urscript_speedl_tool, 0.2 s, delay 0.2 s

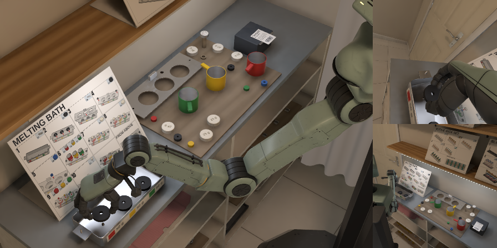R -254 1343 924, 0 100 0, -99 0 -14, 46, tips 19 21 149, 31 86 150, 8 87 150, -14 52 67. Base. Camera 1422, 0 72 69, 100 0 0

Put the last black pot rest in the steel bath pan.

speedl(in_tool([0.000, 0.003, 0.093, 0.00, 0.00, 0.00]), a=5)
rq_move(185)
set_thumb([0.000, 0.000, 0.000])
set_index([0.000, 0.000, 0.000])
set_middle([0.000, 0.000, 0.000])
set_ring([0.000, 0.000, 0.000])
set_base([0.000, 0.000, 0.00])
